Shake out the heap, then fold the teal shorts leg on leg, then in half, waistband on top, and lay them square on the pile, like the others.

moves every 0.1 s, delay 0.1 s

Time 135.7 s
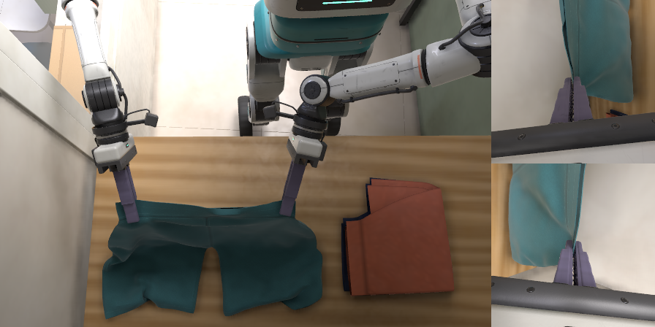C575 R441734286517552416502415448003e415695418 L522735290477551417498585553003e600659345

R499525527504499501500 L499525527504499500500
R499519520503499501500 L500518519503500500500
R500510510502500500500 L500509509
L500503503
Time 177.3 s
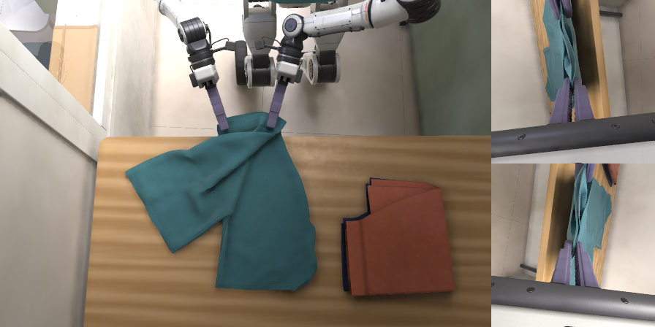C575 R488779352530550419501415448008e439784465 L519779353476547415499587549006e599707403

R500492499 L500491499
R499497499 L500497500
hold
hold
hold
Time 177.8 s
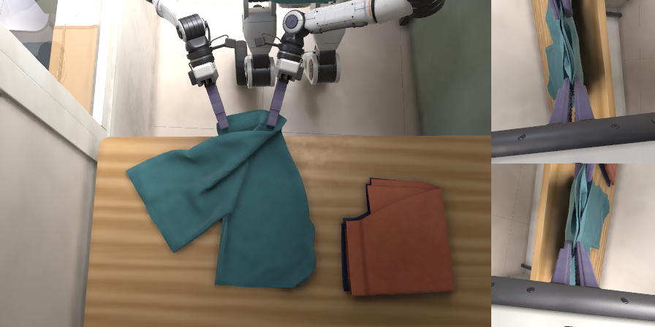C575 R487777352530551419500415447008e438783463 L519777353476548415499587549006e599705404

hold
R500491498 L501491498
R500480496 L501480495
R501469494 L501469493501499499500
R501461493 L502462491
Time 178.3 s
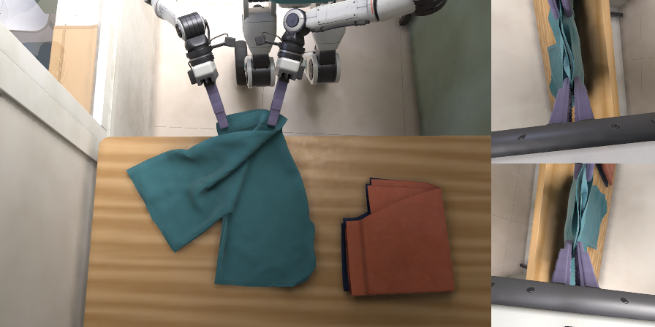C575 R488772351530551419500415447008e436780456 L519771352476548416500587550006e601700405

R501457492e497483463 L502458490501500500500
R501457491e499481463 L502457490501500500500
R502457491e499478463 L502457490501499500500
R501457491e500476464 L502457491
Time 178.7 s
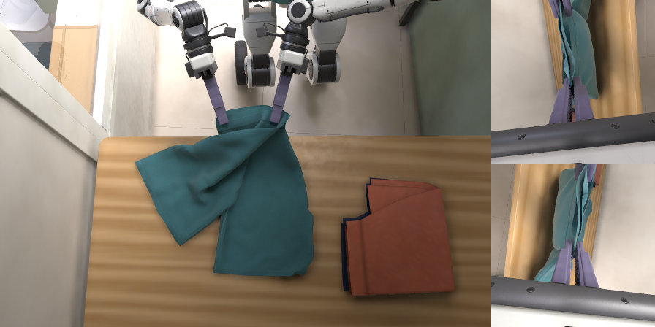C575 R488753347530551419500415447008e435772440 L520753347477550416500586551006e605690409

R502457491e503475465 L502458491501500500500
R502457492e505473467 L503458491
R503457492e506472469 L504457491
R503457491499500500500e506471471 L503457491500499500500
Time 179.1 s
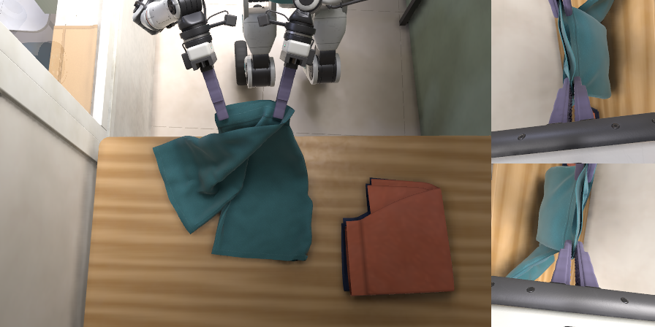C575 R489735343530551420500416446008e437760425 L521734343477551417500585553006e609683413

R503457491e509471472 L503457490499499500500
R503457491498500500500e511470474 L504457490
R504456491e512469476 L505456490
R505456491498500500500e512468479 L506456491498500500500
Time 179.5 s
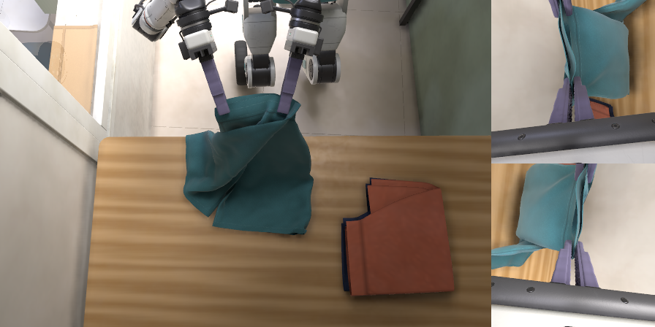C575 R491716339530550419501415447008e441746413 L522716339478551417499585552006e609678416

R506456491 L507457491
R507457491498501500500e507462487 L507457491
R507458491498501500500e505463491 L508458492498500500500
R507459492498500500500e511466490 L509458493
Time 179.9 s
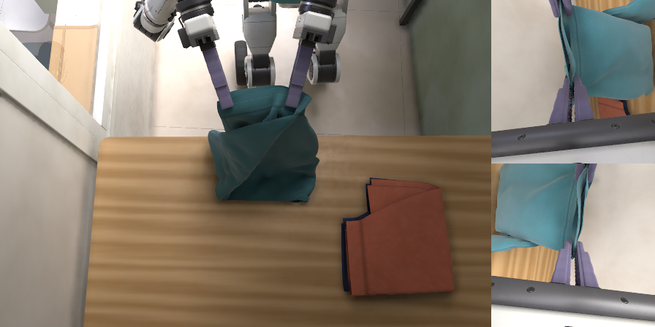C575 R493699335530549418501414448008e445734407 L525699336478550416499586551006e609675418

R511460493498500500500 L512459493498499500500
R515460493497500500500 L515461493498499500500
R519461494 L520461494497500500500
R522463495497500500500 L523462494
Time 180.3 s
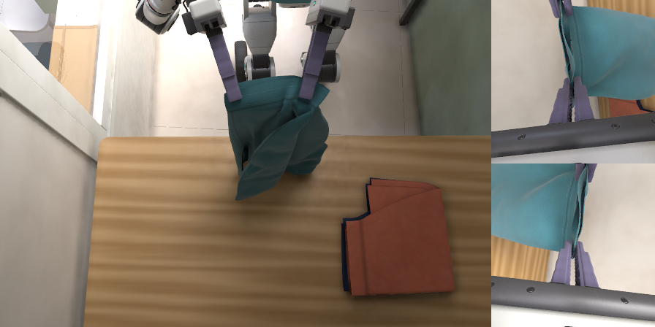C575 R499680331530547417501413451008e454715402 L530680332478548415499587549006e610671422

R520470496 L521469496498500500500
R514479497498501499500 L515479497
R506489499 L507489499
hold
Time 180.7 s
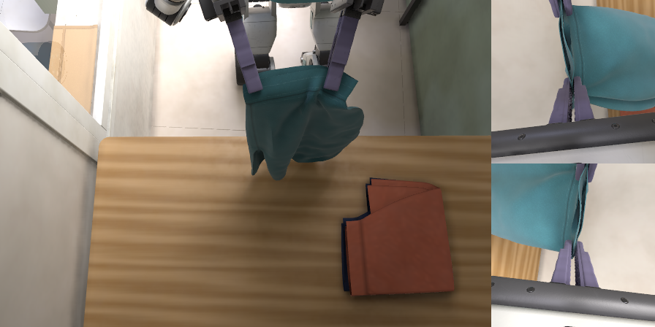C575 R506669330530546416501412452008e460707401 L538669331478546414500588547006e612669423

L500499500
R500500500
hold
hold
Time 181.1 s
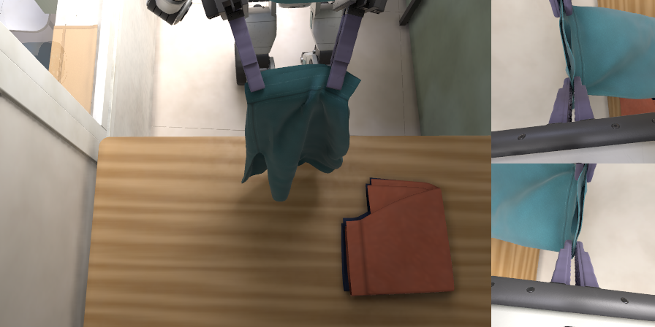C575 R507668330530545416500412453008e460706401 L538668330478546414500588547006e612669423

hold
hold
hold
hold
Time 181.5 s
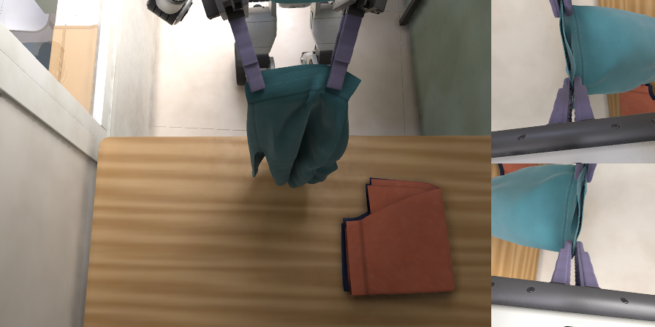C575 R507668330530545416500412453008e460706401 L538668330478546414500588547006e612669423

hold
hold
hold
hold
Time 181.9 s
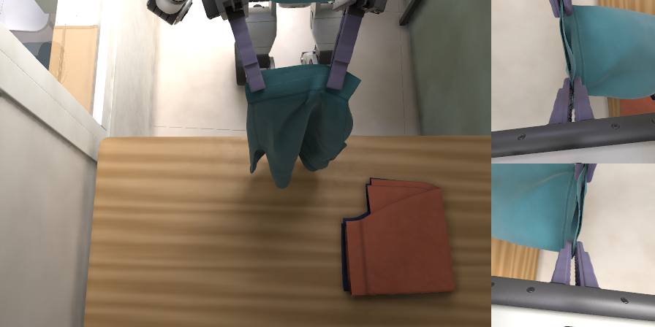C575 R507668330530545416500412453008e460706401 L538668330478546414500588547006e612669423

hold
hold
hold
hold
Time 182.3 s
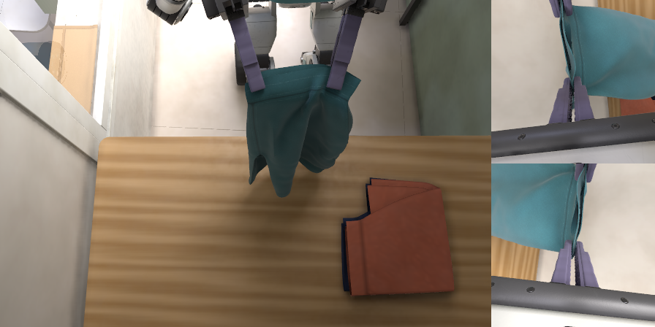C575 R507668330530545416500412453008e460706401 L538668330478546414500588547006e612669423

hold
hold
hold
hold
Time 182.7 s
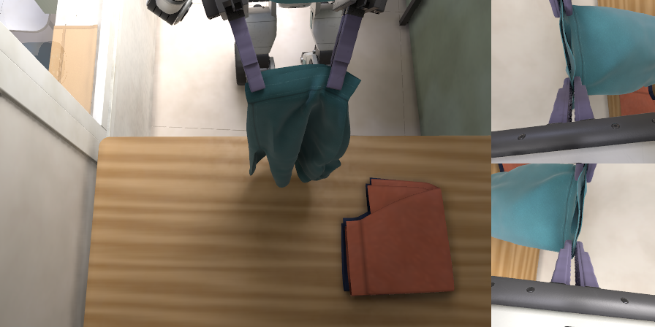C575 R507668330530545416500412453008e460706401 L538668330478546414500588547006e612669423

hold
hold
hold
hold
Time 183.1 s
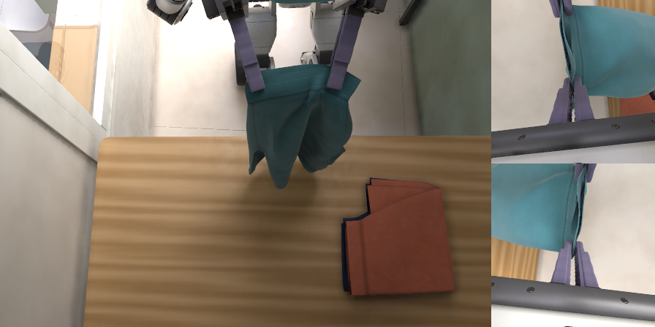C575 R507668330530545416500412453008e460706401 L538668330478546414500588547006e612669423

hold
hold
hold
hold
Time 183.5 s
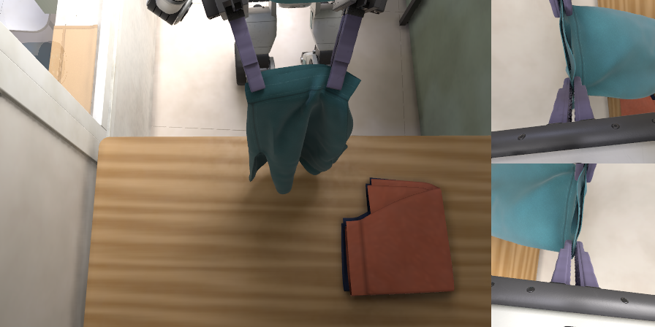C575 R507668330530545416500412453008e460706401 L538668330478546414500588547006e612669423

hold
hold
hold
hold
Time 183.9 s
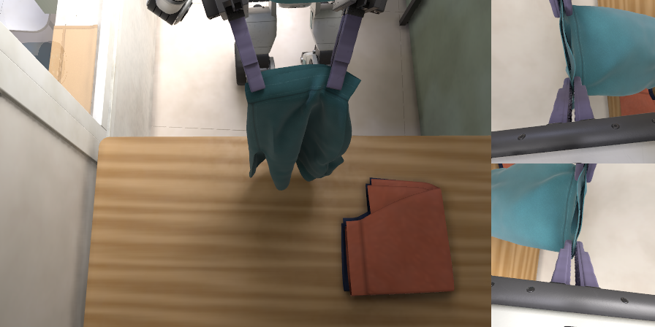C575 R507668330530545416500412453008e460706401 L538668330478546414500588547006e612669423

hold
hold
hold
hold
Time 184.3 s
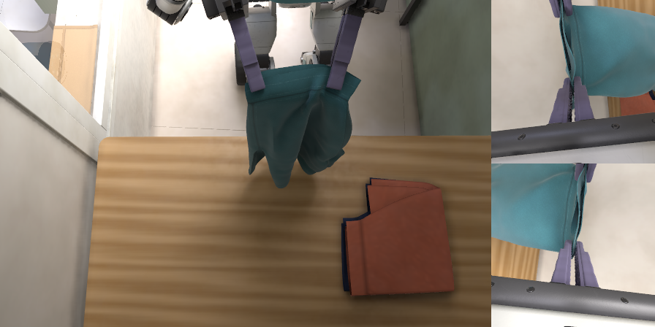C575 R507668330530545416500412453008e460706401 L538668330478546414500588547006e612669423

hold
hold
hold
hold
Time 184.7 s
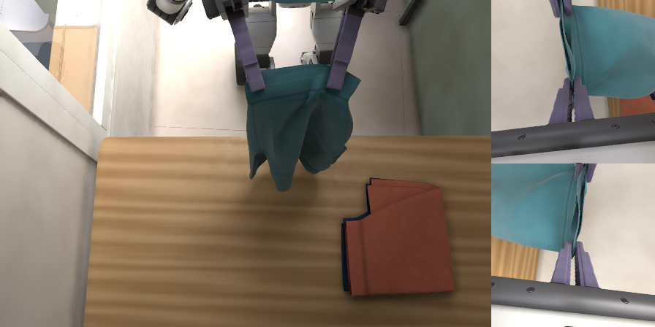C575 R507668330530545416500412453008e460706401 L538668330478546414500588547006e612669423

hold
hold
hold
hold
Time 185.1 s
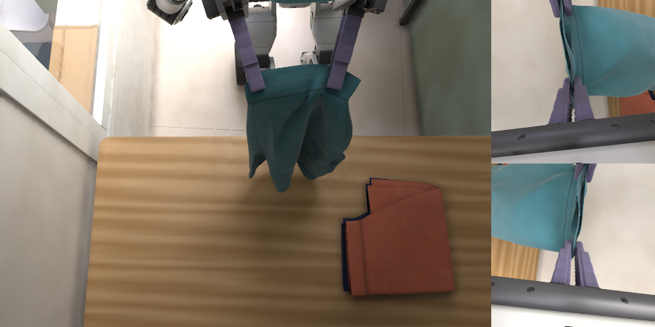C575 R507668330530545416500412453008e460706401 L538668330478546414500588547006e612669423

hold
hold
hold
hold
